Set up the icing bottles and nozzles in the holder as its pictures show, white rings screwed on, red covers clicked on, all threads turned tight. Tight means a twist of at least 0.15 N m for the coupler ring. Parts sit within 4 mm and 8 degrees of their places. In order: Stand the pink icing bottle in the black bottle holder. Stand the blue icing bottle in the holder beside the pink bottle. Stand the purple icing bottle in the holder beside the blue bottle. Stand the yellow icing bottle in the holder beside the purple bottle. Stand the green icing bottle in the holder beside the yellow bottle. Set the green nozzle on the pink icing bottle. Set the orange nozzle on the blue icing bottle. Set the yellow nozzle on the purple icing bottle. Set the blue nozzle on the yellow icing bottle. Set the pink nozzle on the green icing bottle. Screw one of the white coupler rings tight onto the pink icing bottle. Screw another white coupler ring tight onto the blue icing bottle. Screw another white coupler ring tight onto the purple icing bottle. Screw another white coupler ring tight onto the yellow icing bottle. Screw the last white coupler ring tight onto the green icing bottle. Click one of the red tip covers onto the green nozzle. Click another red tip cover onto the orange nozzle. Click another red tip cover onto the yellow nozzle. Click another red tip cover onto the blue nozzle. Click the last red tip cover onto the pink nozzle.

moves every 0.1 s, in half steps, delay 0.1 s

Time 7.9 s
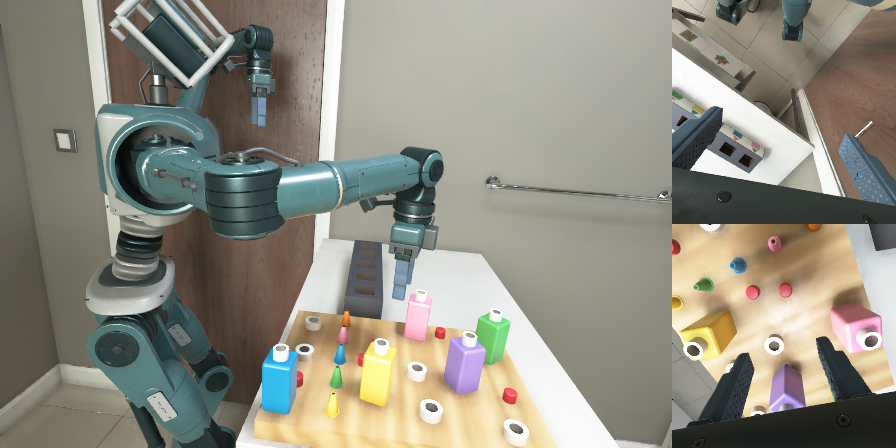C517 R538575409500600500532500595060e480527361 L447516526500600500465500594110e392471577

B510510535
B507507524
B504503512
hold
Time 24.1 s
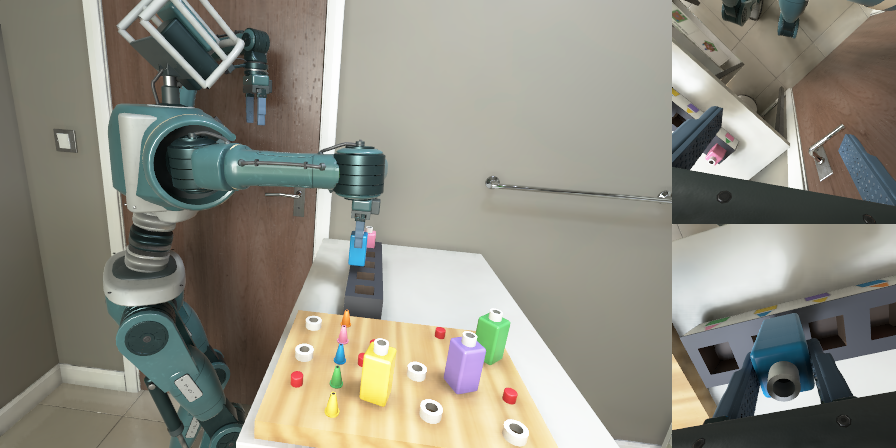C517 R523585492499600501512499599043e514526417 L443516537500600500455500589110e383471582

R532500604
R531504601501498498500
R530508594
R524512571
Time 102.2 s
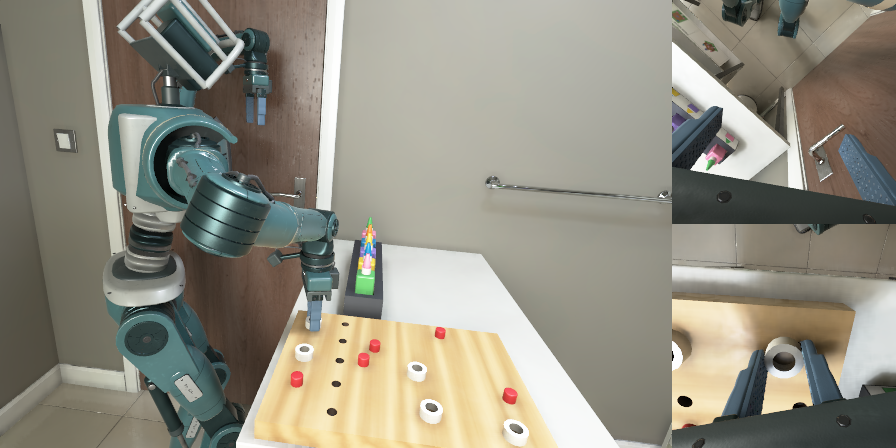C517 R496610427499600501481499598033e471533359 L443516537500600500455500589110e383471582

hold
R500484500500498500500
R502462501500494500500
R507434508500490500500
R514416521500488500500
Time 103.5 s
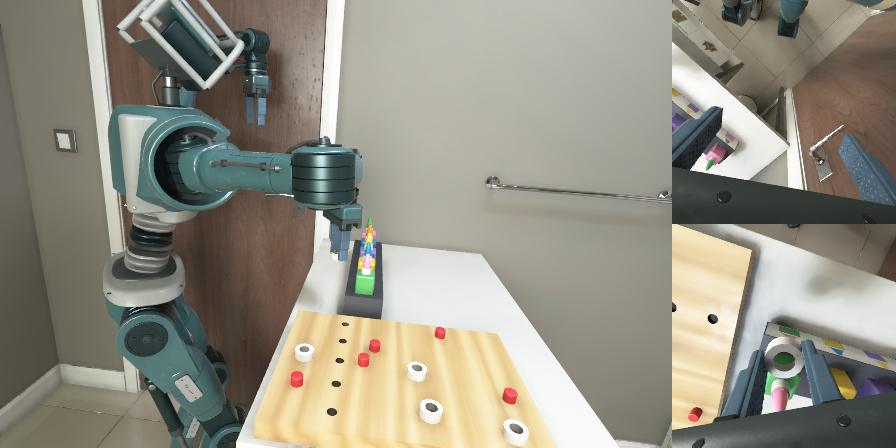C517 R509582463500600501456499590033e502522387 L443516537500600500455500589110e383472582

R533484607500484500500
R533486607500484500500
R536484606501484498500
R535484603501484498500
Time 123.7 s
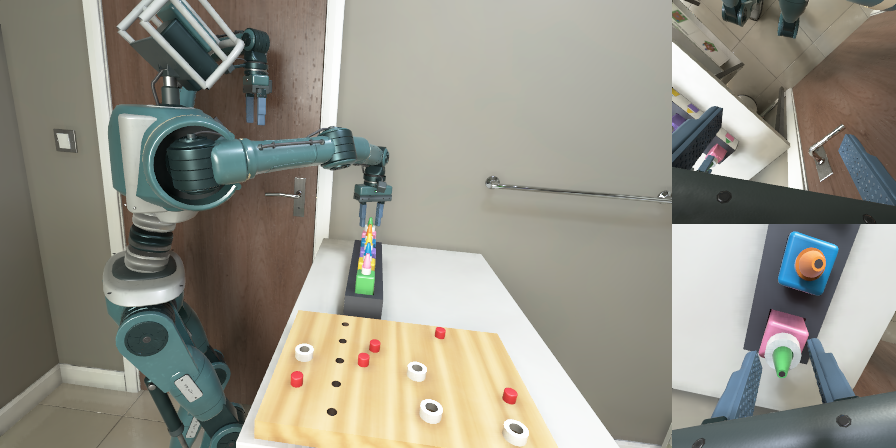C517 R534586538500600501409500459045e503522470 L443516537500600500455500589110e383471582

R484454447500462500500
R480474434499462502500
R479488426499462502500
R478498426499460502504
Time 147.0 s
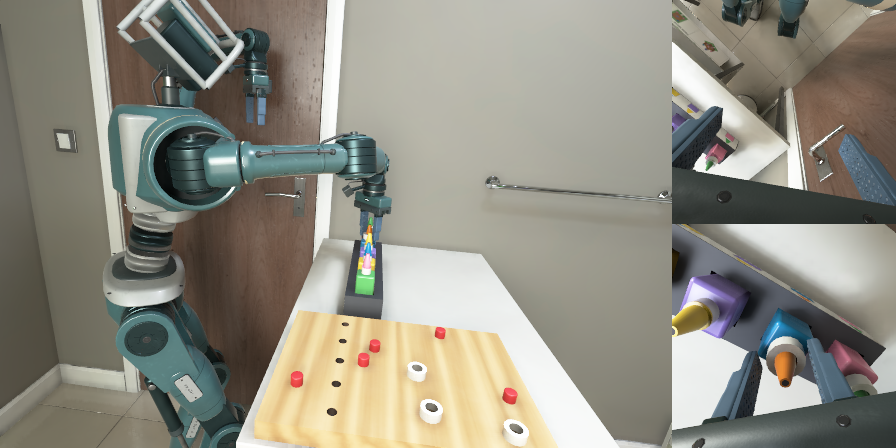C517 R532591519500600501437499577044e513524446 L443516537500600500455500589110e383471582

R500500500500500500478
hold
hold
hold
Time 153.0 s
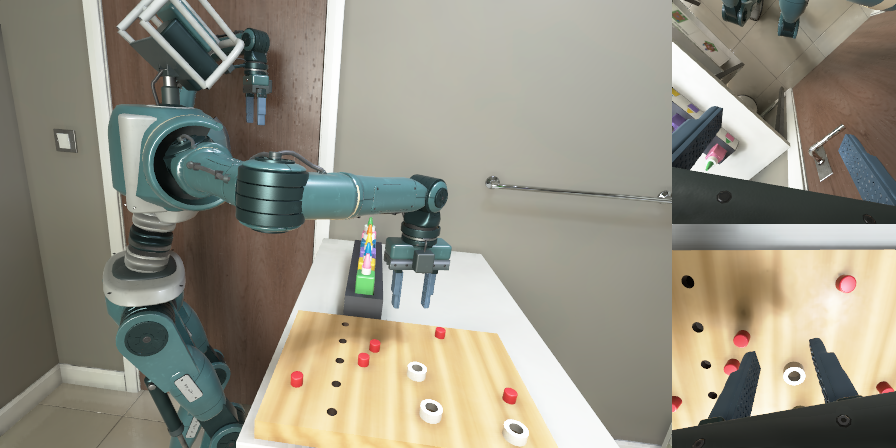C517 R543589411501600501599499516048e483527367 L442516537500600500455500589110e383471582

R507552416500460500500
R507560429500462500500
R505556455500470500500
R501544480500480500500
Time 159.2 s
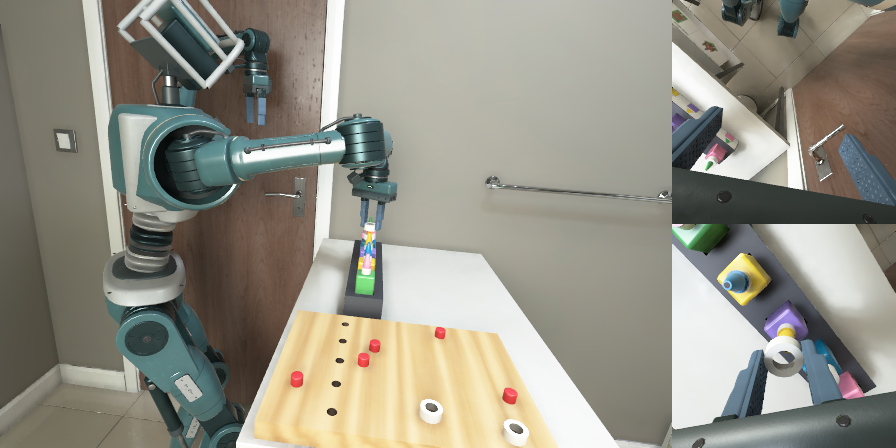C517 R529578499500600501415499552033e513516426 L443516537500600500455500589110e383471582

hold
R498500499500498500500
hold
R500500500500500500500
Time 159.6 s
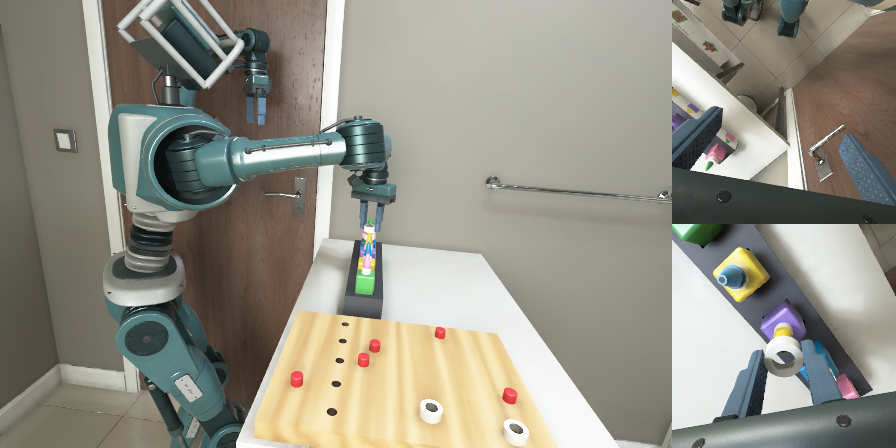C517 R529579499500600501414499551033e513516426 L443516537500600500455500589110e383471582

R500502500
R503514499500494500500
R503528499500488500500
R501542498502484501500
R500546500502482501500
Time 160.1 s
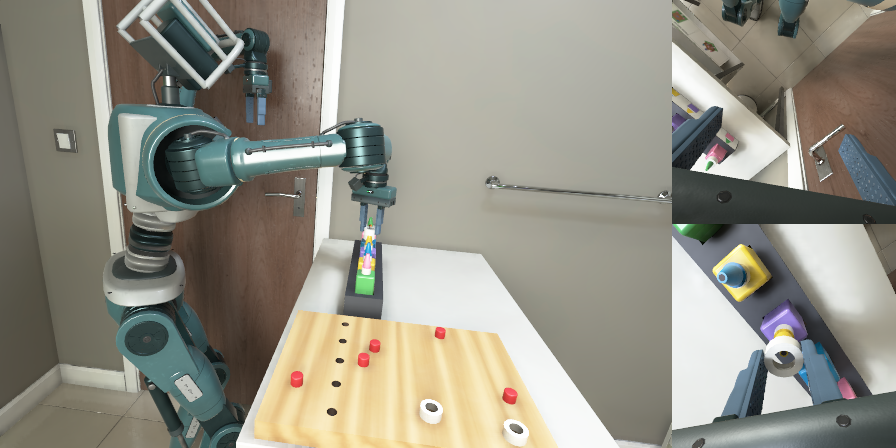C517 R530581499500600501412499548033e514517426 L442516537500600500455500589110e383471582

R500538500500484500500
R500524500500496500500
R500512500500540500500
R500504500500586500500e499494502
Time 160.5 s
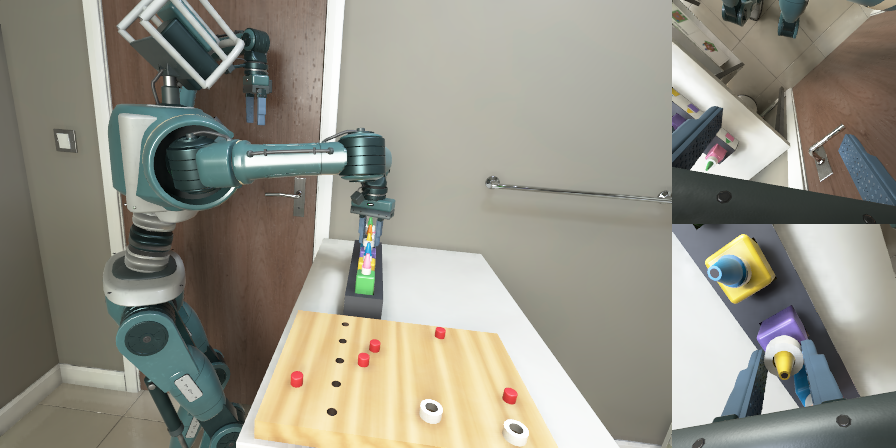C517 R530589499499600501409499542033e514522426 L443516537500600500455500589110e383471582

R500502500500610500500
R501502498500614500500
R501502498500612500500e499492502
R501502498500614500500
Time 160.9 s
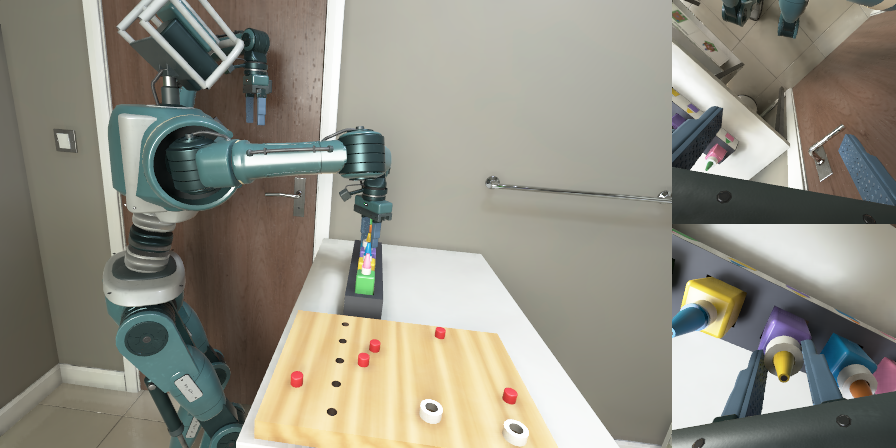C517 R530589499499600501465498594033e514520426 L442516537500600500455500589110e383471582

R500502500500614500500
R498502499500614500500e498488504
R499502497499612502500
R499502497499612502500
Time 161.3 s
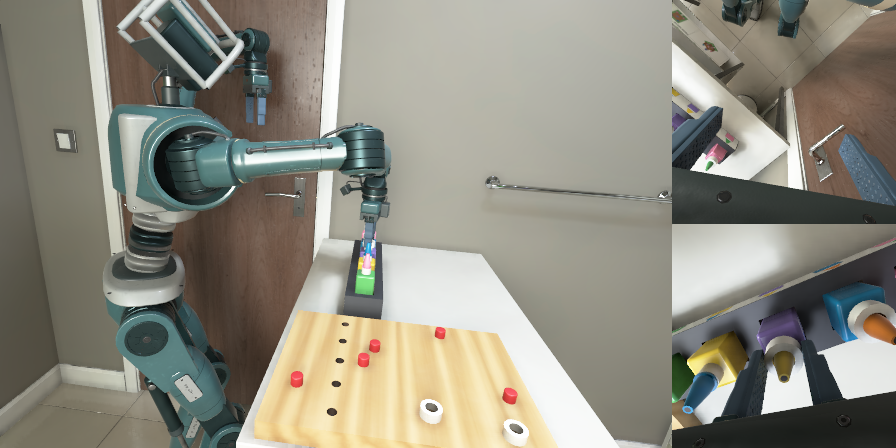C517 R530590499500600502536499593033e514518427 L443516537500600500455500589110e383471582

R498502499499614502500
R498502499500614500500e498484508
R498502499499612502500
R498502499499614502500
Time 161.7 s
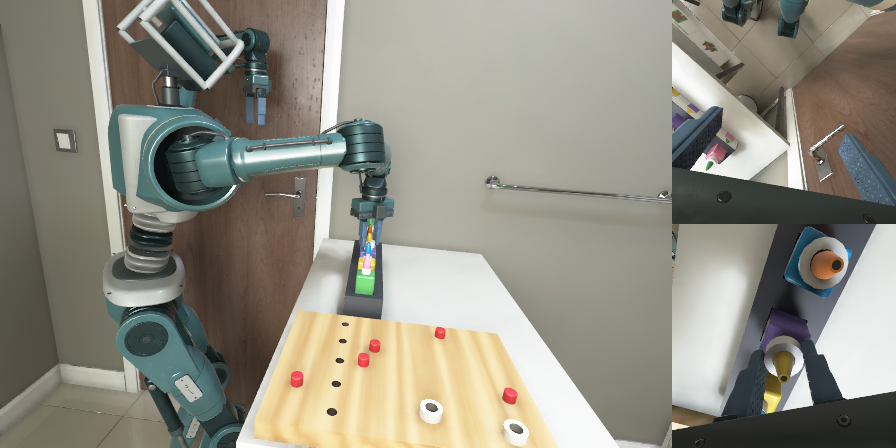C517 R530590499500600502593500538033e514516427 L443516537500600500455500589110e383471582

R498502499499614502500
R498502499499614502500
R498502499499612502500e496484507
R497502501499614502500
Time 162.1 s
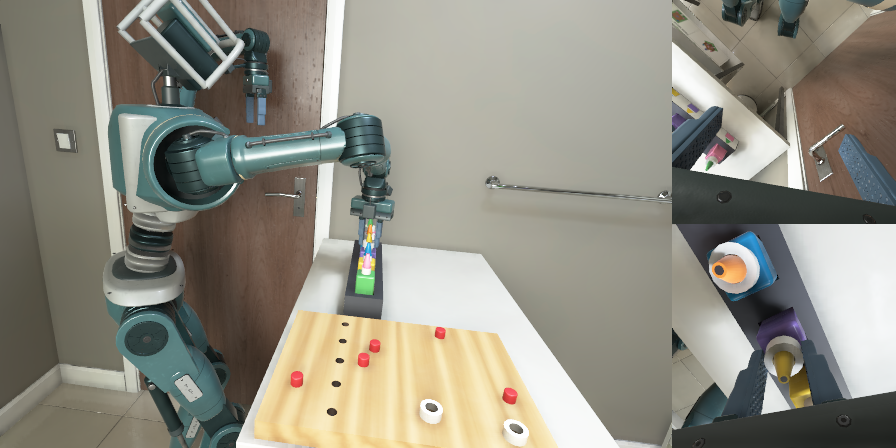C517 R530590499500600502591501458033e513514428 L443516537500600500455500589110e383471582

R499502502499614502500
R499502502499614502500
R500502500500614500500
R497502501500612500500e495482509
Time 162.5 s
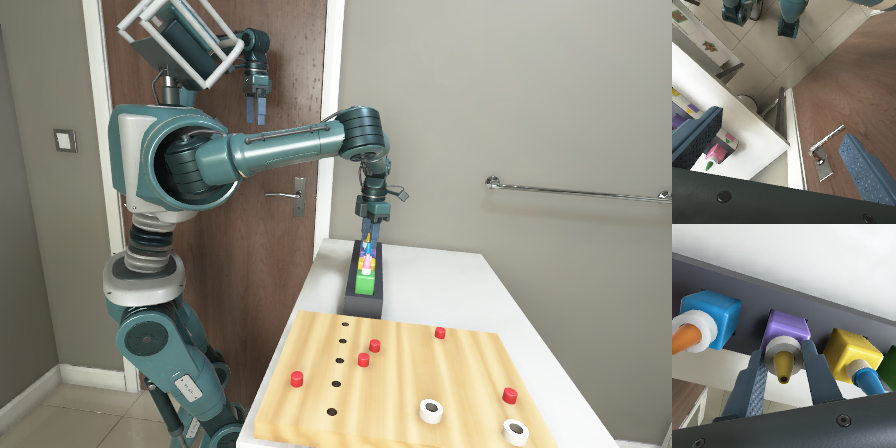C517 R530590499499600501520501402033e512510430 L443516537500600500455500589110e383471582

R499502502500612500500
R499502502500612500500
R500502500502614501500
R502502501502614501500e500500500
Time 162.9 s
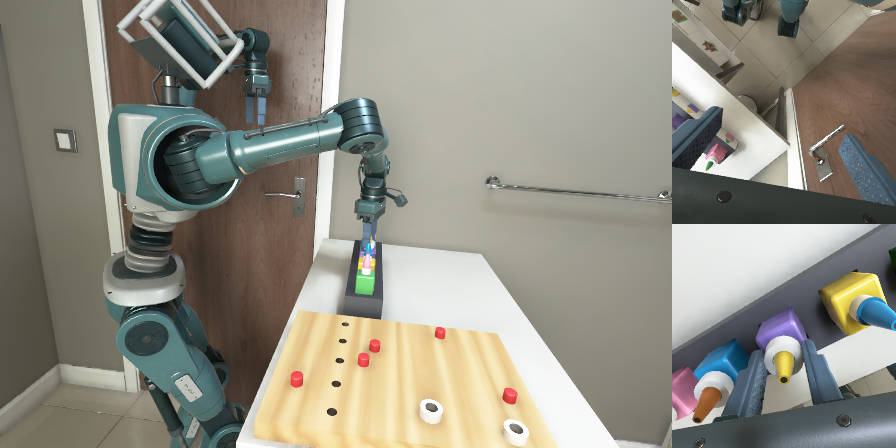C517 R529590499500600501443501418033e511507431 L442516537500600500455500589110e383471582

R502502501500614500500
R500502500500606500500
R500502500500568500500
hold
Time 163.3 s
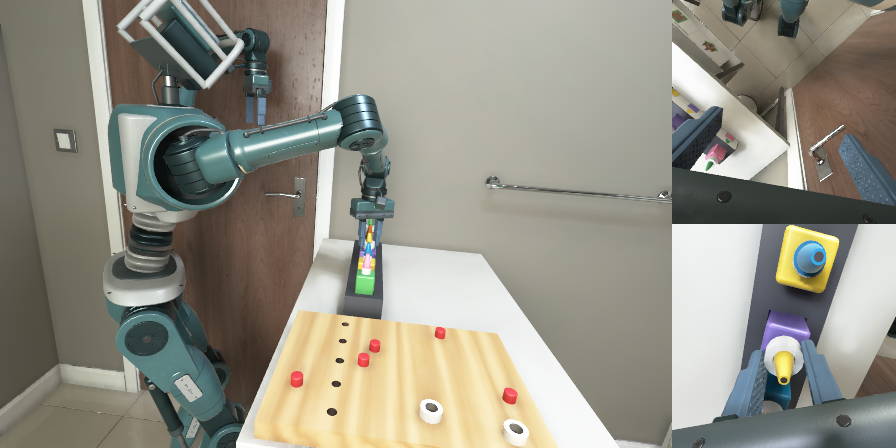C517 R530590499500600501403500475033e511506432 L442516537500600500455500589110e383471582

R502502501500504500500
hold
R500502500500500500511
hold
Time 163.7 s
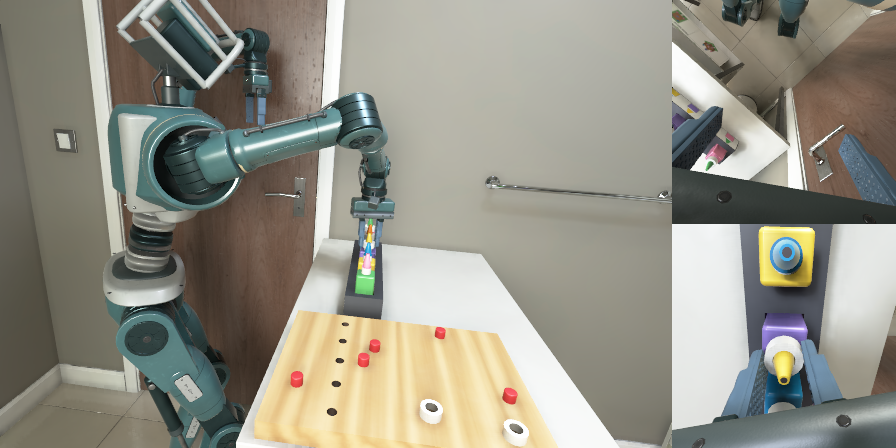C517 R530590499499600501401500487035e511506432 L442516537500600500455500589110e383471582

hold
hold
R502498501500492500500
R502500501500454500500
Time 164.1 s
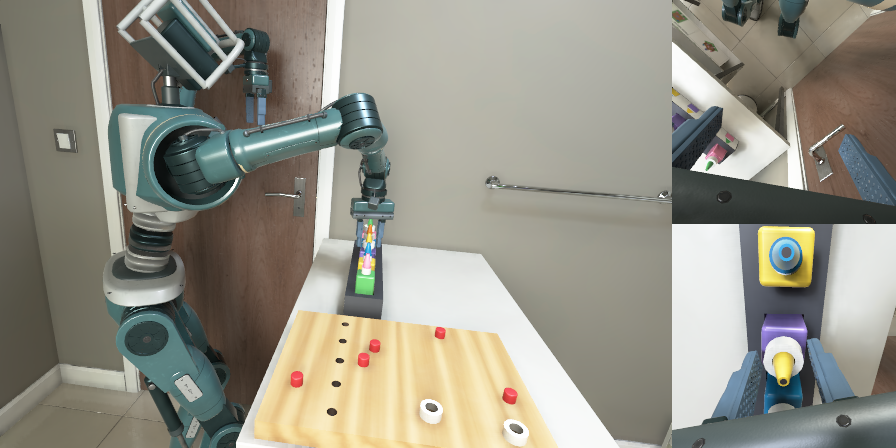C517 R530590499499600501401500484044e511506432 L442516537500600500455500589110e383471582

R500500500500412500500
R500500500500392500500
R500500500500388500500
R500500500500388500500
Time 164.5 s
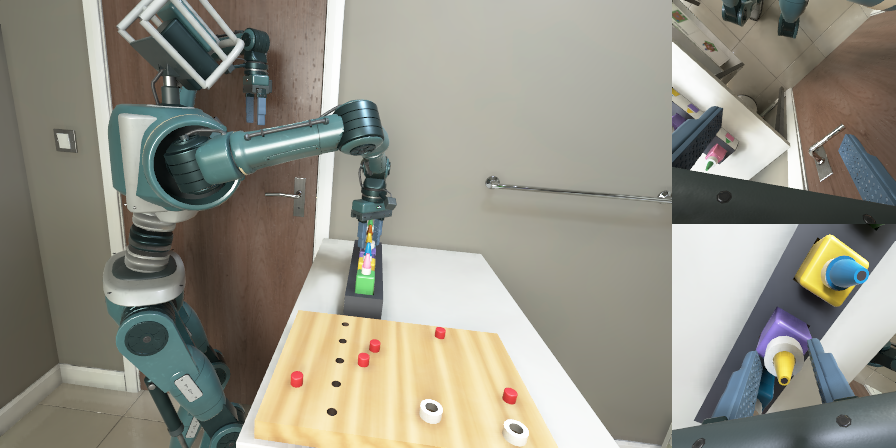C517 R530590499499600501435500424044e512510430 L443516537500600500455500589110e383471582

R500500500500388500500
R500500500500388500500
R500500500500388500500e503512495
R500500500502388501500
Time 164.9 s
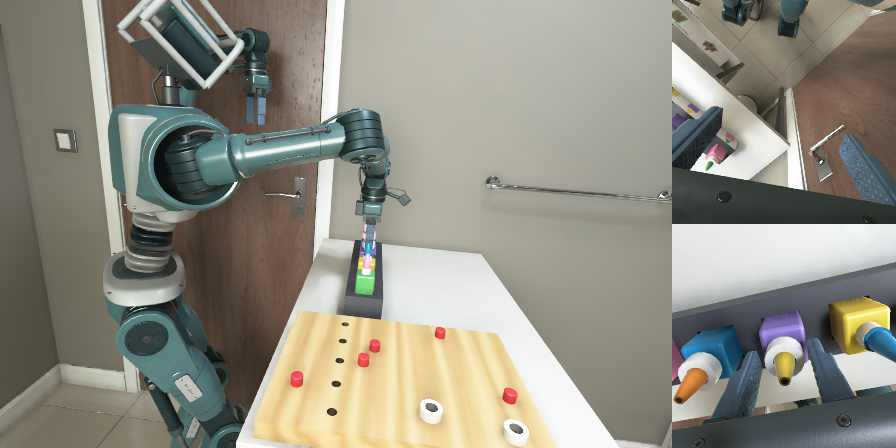C517 R530590499499600501500501400044e513512429 L443516537500600500455500589110e383471582

R500500500502386501500
R501500498500388500500
R500500500501388498500e501504498
R498500499500388500500
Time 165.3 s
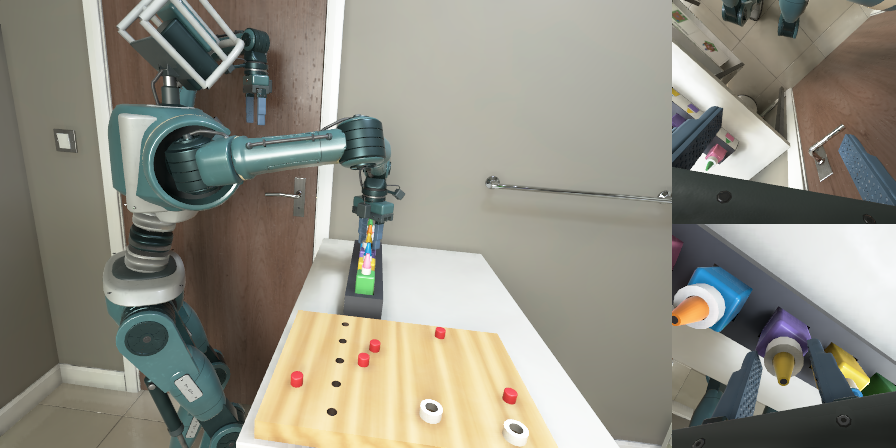C517 R530590499499600501580501440044e513515428 L443516537500600500455500589110e383471582

R500500500500388500500
R500500500500388500500
R500500500500388500500
R500500500500388500500
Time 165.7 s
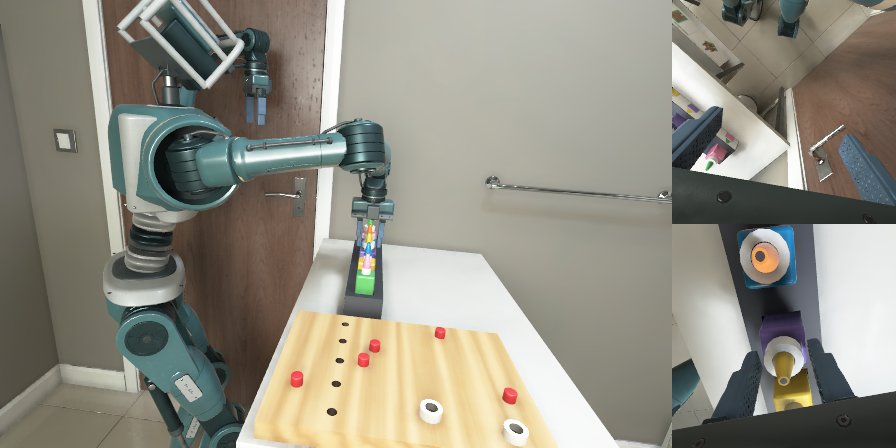C517 R530590499499600501599501517044e514518427 L443516537500600500455500589110e383471582

R501500498500388500500
R500500500500386500500e500504496
R500500500500388500500
R500500500500388500500
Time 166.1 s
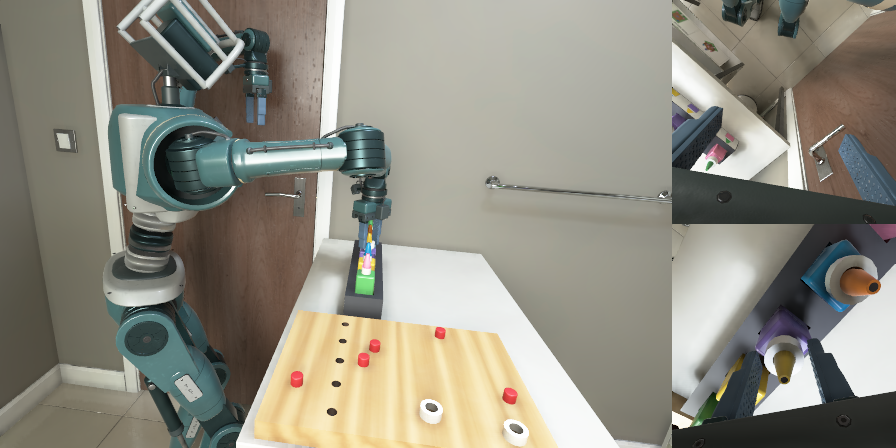C517 R530590499500600501563500578044e514519427 L443516537500600500455500589110e383471582

R500500500500396500500
R500500500500432500500
R500500500
hold
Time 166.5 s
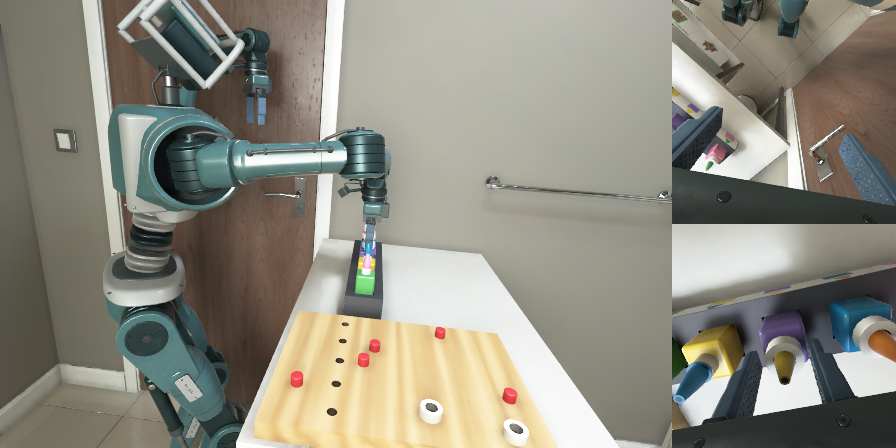C517 R530590499500600501508499600044e514521426 L443516537500600500455500589110e383471582

R500500500500500500482
hold
hold
hold
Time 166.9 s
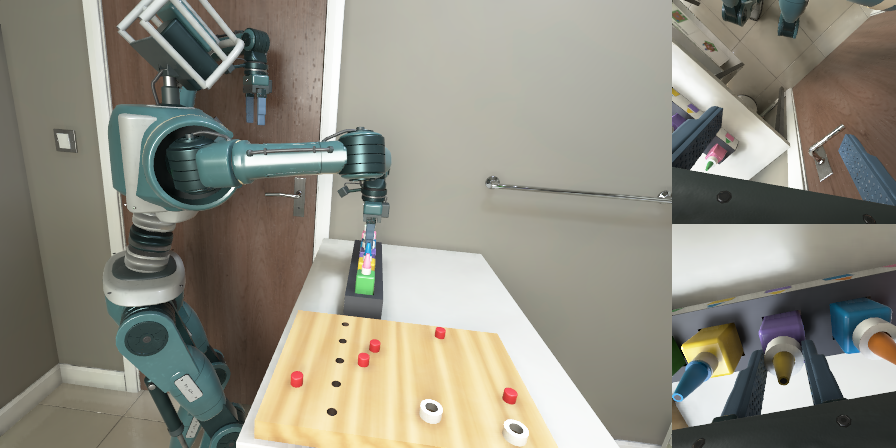C517 R530590499500600501507499600033e514521426 L443516537500600500455500589110e383471582

R500500500500508500500
R500500500500546500492e499492502
R500500500500588500500
R500500500500610500500
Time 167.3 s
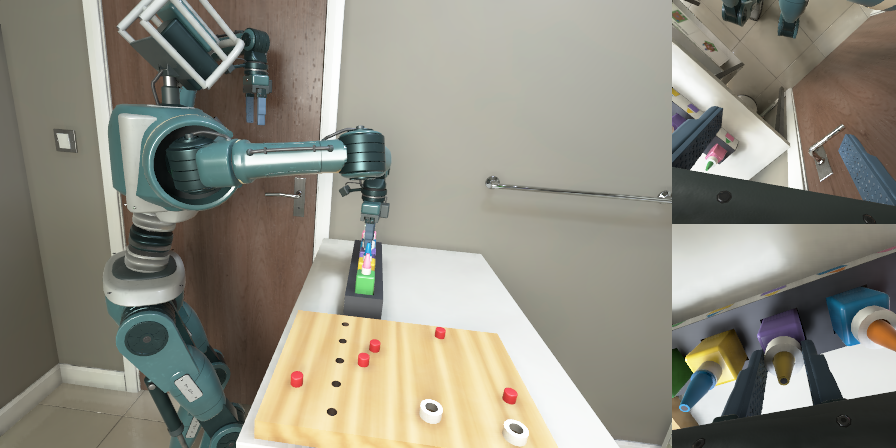C517 R530590499500600501539499592033e514520426 L443516537500600500455500589110e383471582

R500500500500614500500e498488504
R500500500500616500500
R500500500500616500500
R500500500500614500500
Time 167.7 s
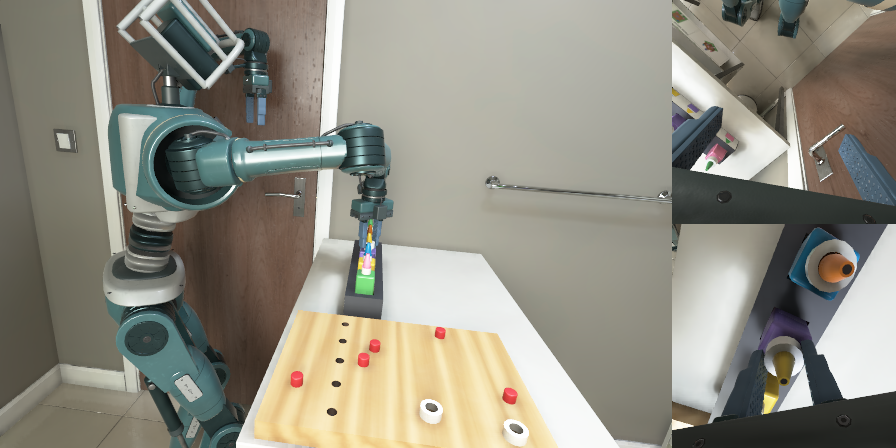C517 R530590499499600501594500533033e514518427 L442516537500600500455500589110e383471582

R500500500500614500500e497488501
R500500500500614500500
R500500500500614500500
R500500500500614500500
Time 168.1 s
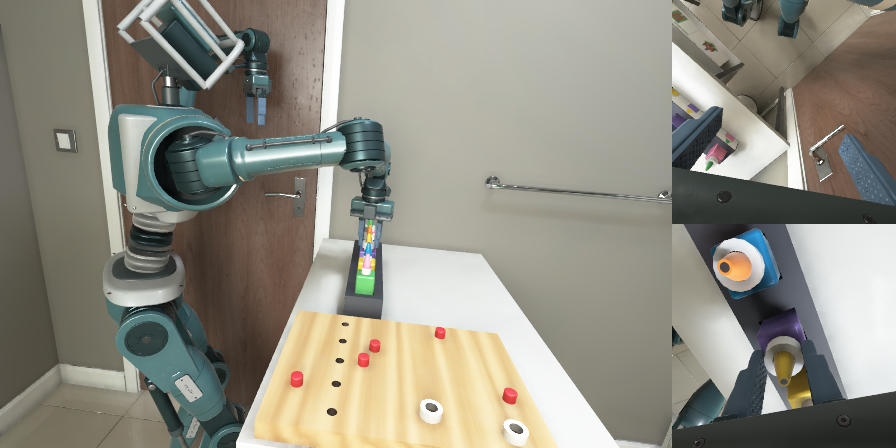C517 R530590499499600501593501462033e514516428 L442516537500600500455500589110e383471582

R500500500500614500500e497484505
R500500500500614500500
R500500500498614499500
R500500500498614499500
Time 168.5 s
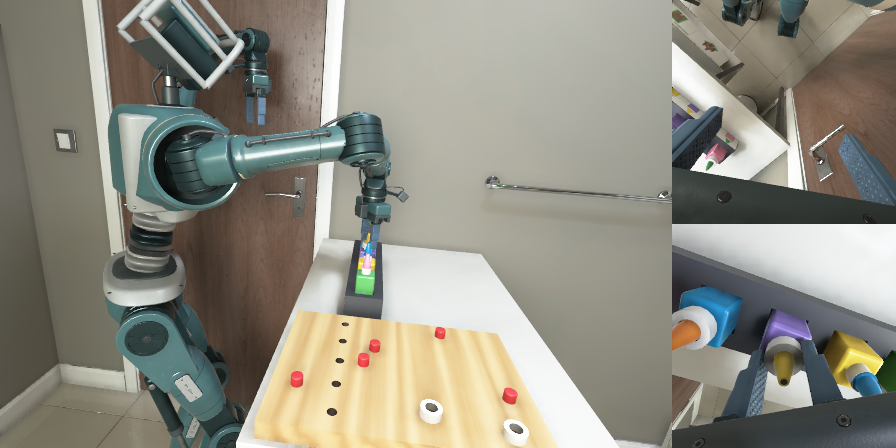C517 R530590499499600501525502403033e513513429 L443516537500600500455500589110e383471582

R501500498500616500500e495482504
R501500498500616500500
R500500500498614499500
R500500500497614501500
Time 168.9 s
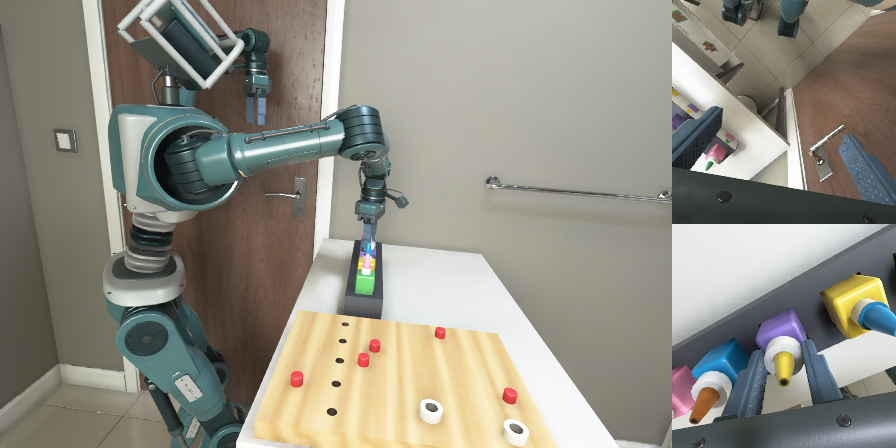C517 R530591499499600502454501411033e512511429 L443516537500600500455500589110e383471582

R498500499499614502500
R498500499500614500500e493478510
R498500499500608500500
R500500500499568502500
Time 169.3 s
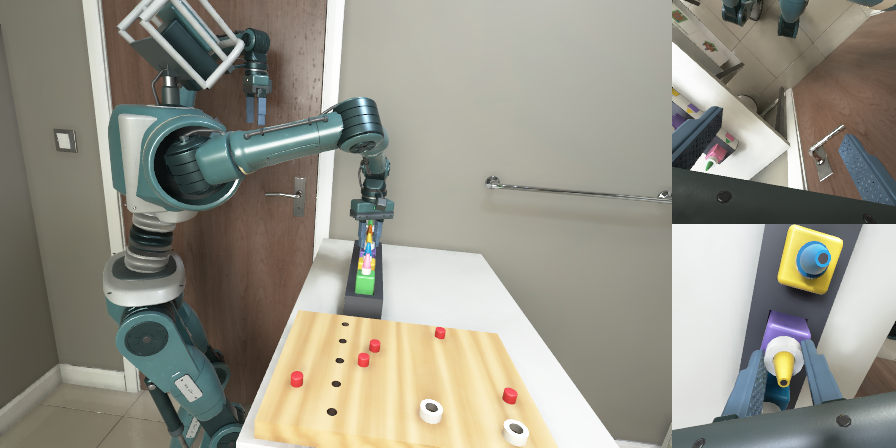C517 R530591499500600502404500473033e511508431 L443516537500600500455500589110e383471582

R500500500499526502500
hold
hold
R498500499500500500511
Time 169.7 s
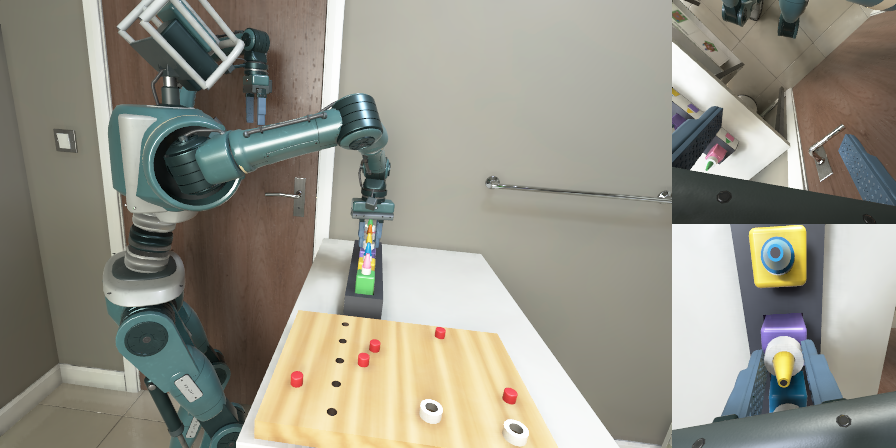C517 R530591499499600501400500494033e511506432 L443516537500600500455500589110e383471582

hold
hold
hold
R502500501500492500500
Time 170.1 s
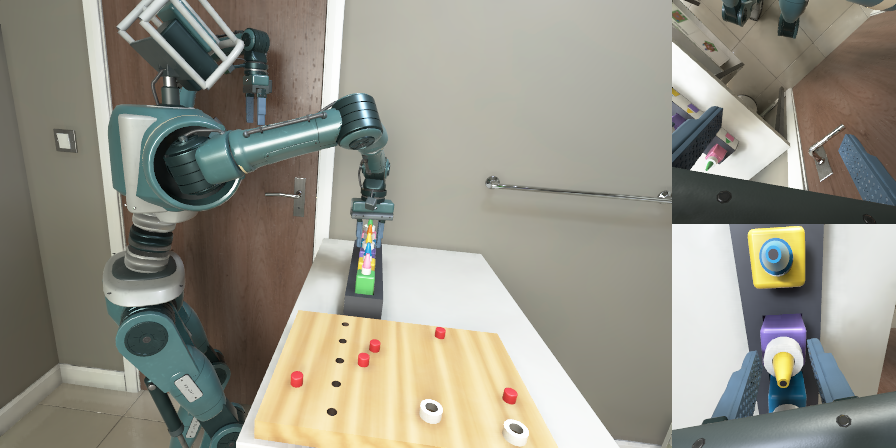C517 R529591499499600501400500494044e511506432 L443516537500600500455500589110e383471582

R500500500500454500500
R500500500500412500500
R500500500500390500500
R501500498500386500500
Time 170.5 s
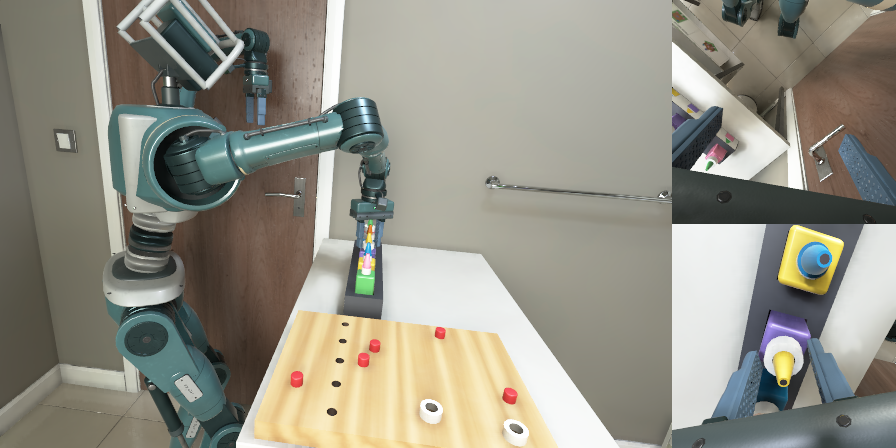C517 R529591499499600501417500444044e512509431 L443516537500600500455500589110e383471582

R501500498500386500500
R500500500500386500500
R501500503501386498500e503510495
R500500500501386498500
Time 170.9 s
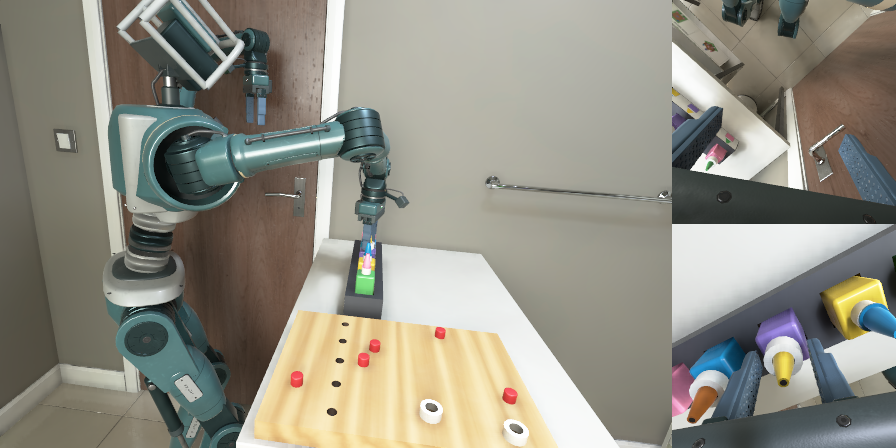C517 R530591499499600501485501401044e513512429 L443516537500600500455500589110e383471582

R500500500500386500500
R500502500500384500500
R500502500500386500500
R500500500500386500500e502510496
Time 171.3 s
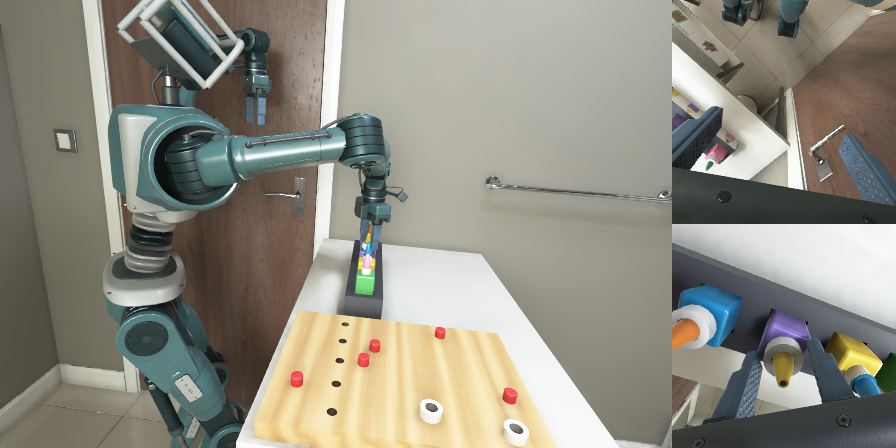C517 R530591499499600501563501423044e513515428 L443516537500600500455500589110e383471582

R500500500500386500500
R500500500500384500500
R500500500500386500500
R500500500500386500500e501506498
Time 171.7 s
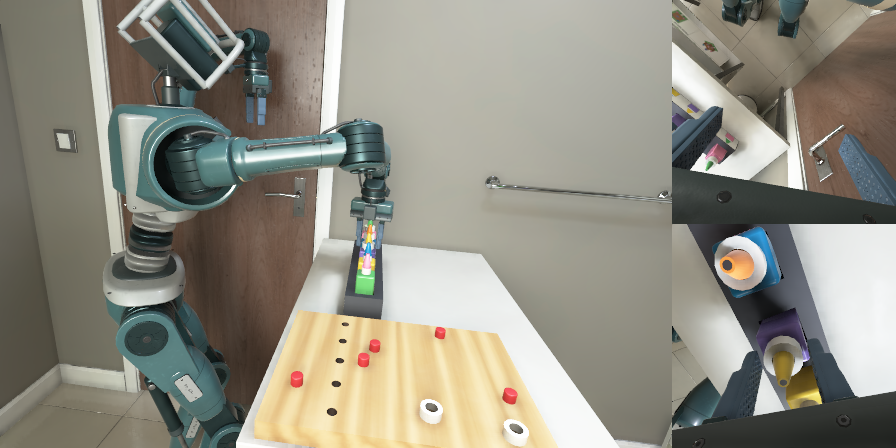C517 R530591499499600501600501495044e514518427 L443516537500600500455500589110e383471582

R500500500500384500500
R500500500500386500500
R500500500500386500500
R500500500500386500500
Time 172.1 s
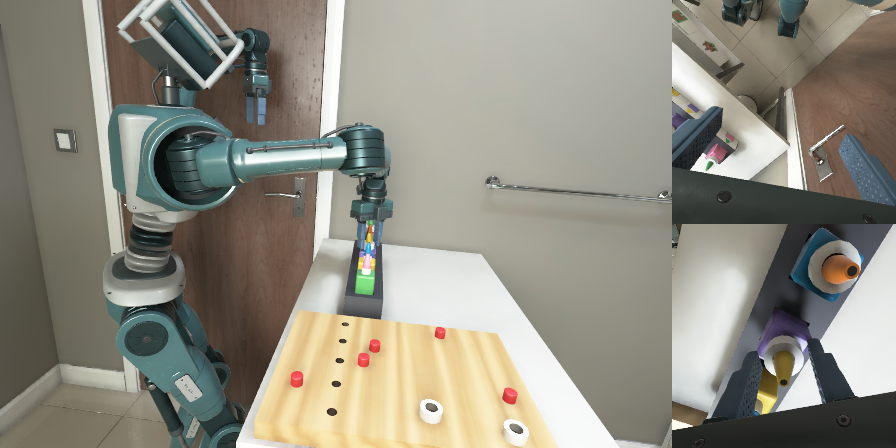C517 R530591499499600501578500562044e514519427 L443516537500600500455500589110e383471582

R500500500500384500500e500504496
R500500500500384500500
R500500500500384500500
R500500500500386500500
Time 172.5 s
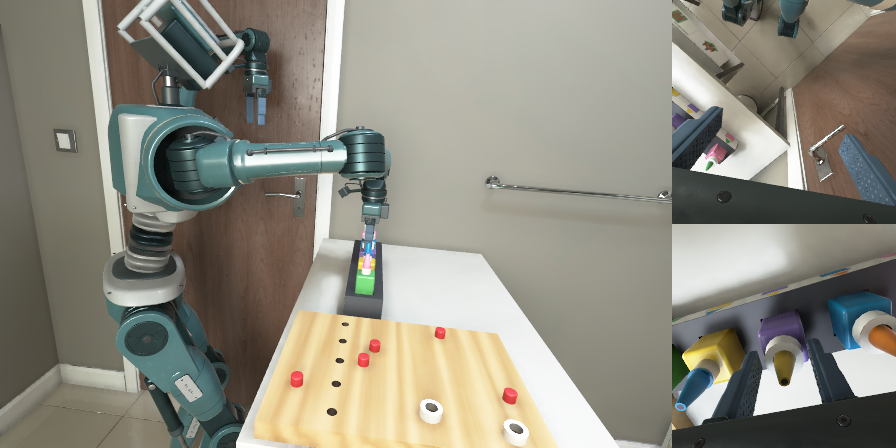C517 R530591499500600501495499600044e514521426 L442516537500600500455500589110e383471582

R500500500500386500500
R500500500500392500500e500500500
R500500500500432500500
R500500500500474500500
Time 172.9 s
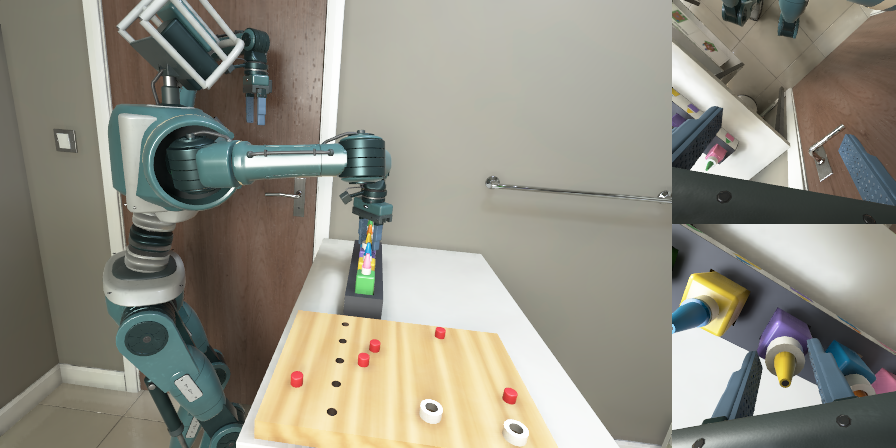C517 R530591499499600501432499573044e514522426 L443516537500600500455500589110e383471582

hold
R500500500500500500478
hold
hold
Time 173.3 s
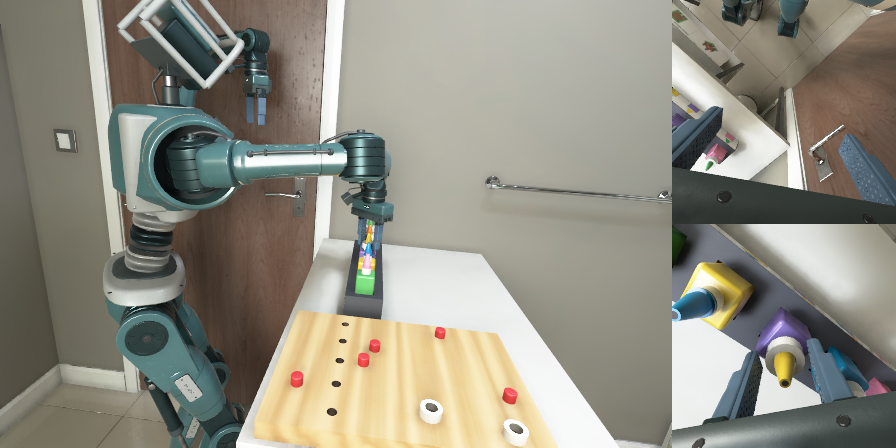C517 R529591499499600501430499572035e514522426 L443516537500600500455500589110e383471582

hold
R500500500500508500500
R500500500500546500500
R500500500500588500500
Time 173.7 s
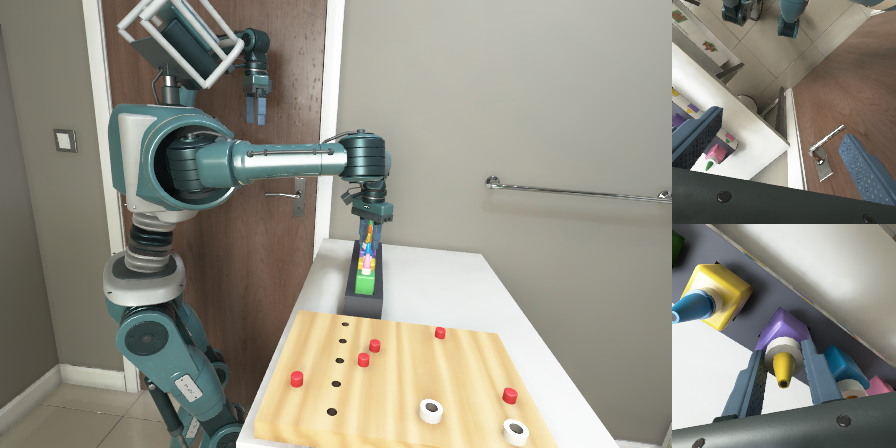C517 R530591499499600501434499575033e514522426 L443516537500600500455500589110e383471582

R500500500500610500500
R501500498500616500500
R501500498500614500500e498486504
R501500498500614500500
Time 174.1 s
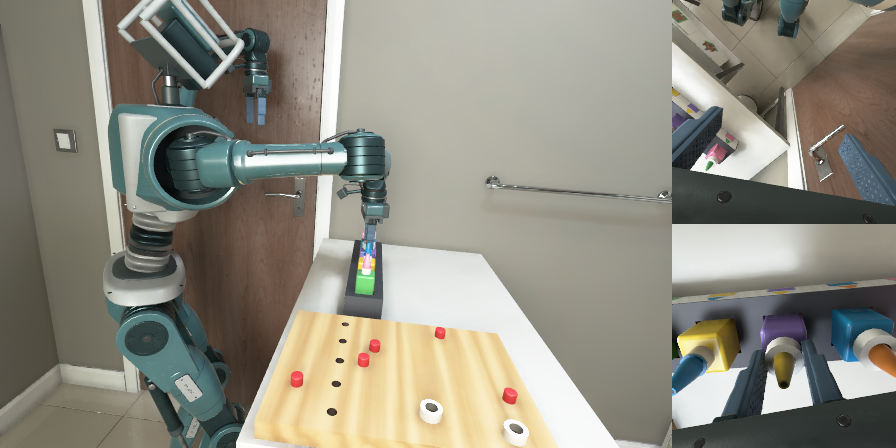C517 R530591499499600501517499598033e514521426 L443516538500600500455500589110e383471582

R500500500500614500500
R500500500500616500500
R500500500500616500500
R501500498500614500500e498486504
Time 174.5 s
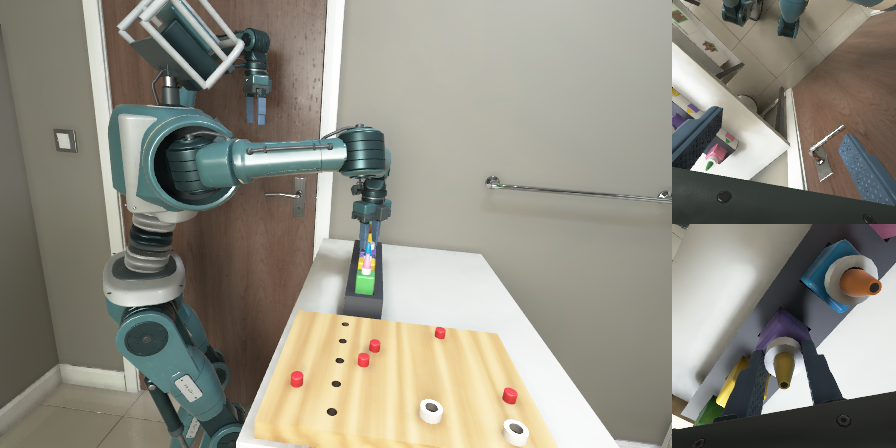C517 R529591499499600502585500553033e514519427 L443516537500600500455500589110e383471582

R501498498500614500500
R501498498500616500500
R500500500500616500500
R500500500497616501500
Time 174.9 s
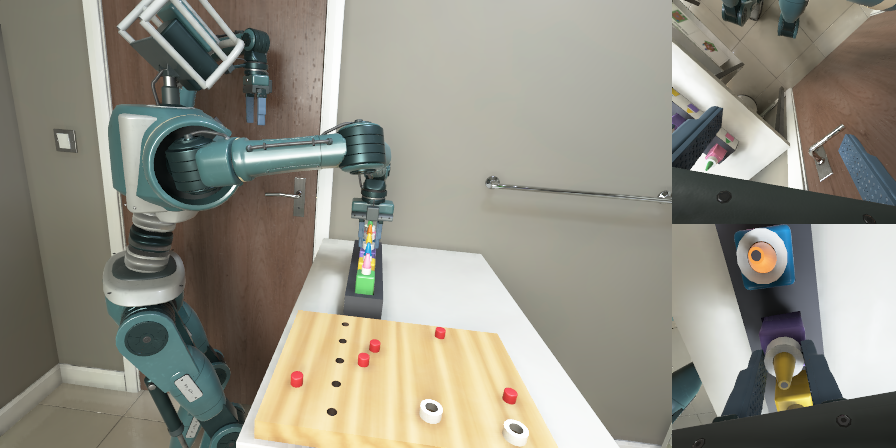C517 R530591499499600502599501484033e514517427 L443516537500600500455500589110e383471582

R500498500500616500500e497484505
R500498500500618500500
R501498498500620500500
R502500501500612500500
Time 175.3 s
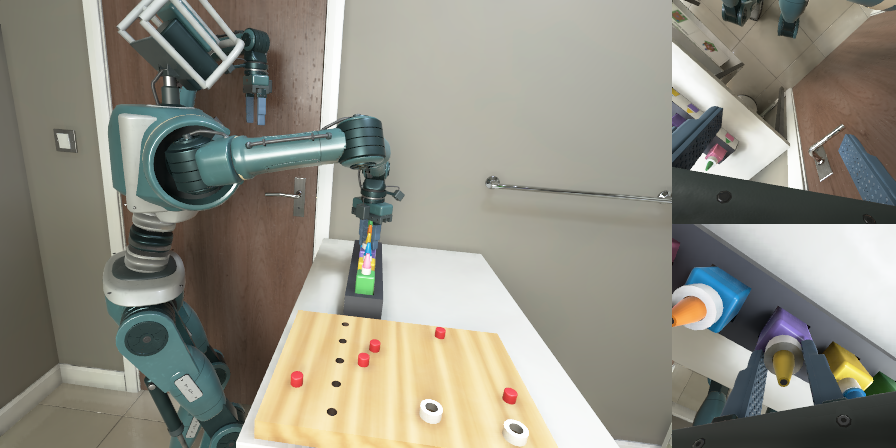C517 R529591499499600501547502412034e513515428 L442516537500600500455500589110e383471582

R503500499500574500500
R501500498500532500500
hold
hold
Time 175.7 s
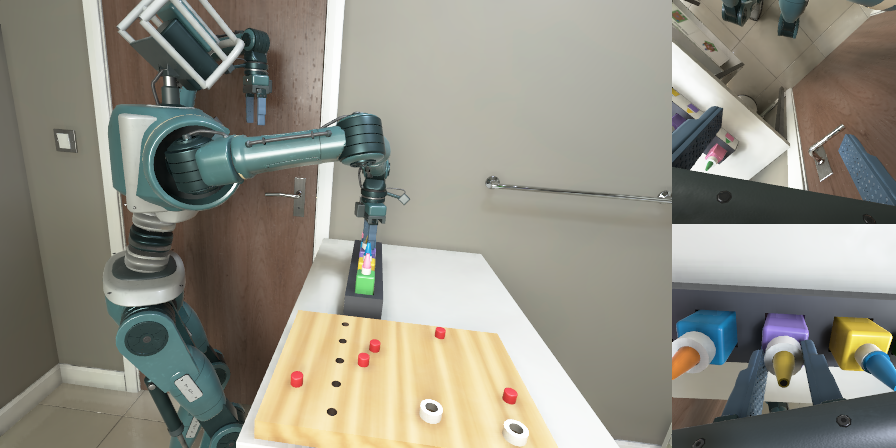C517 R529591499500600502517502401033e513514428 L443516538500600500455500589110e383471582

R501500498499502502512
hold
hold
hold
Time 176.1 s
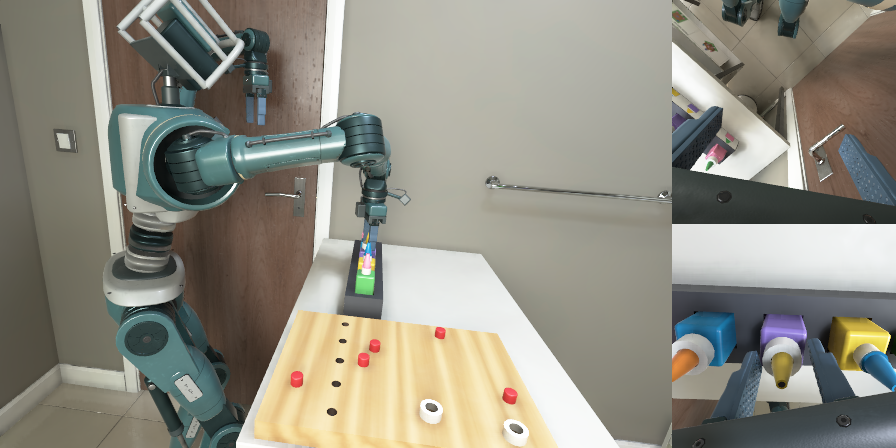C517 R530591499499600501516501401045e513514428 L443516537500600500455500589110e383471582

R499498502
R500482500500494500500
R501462498500484500500e494476495
R501436489500474500500
R502418474498466499500
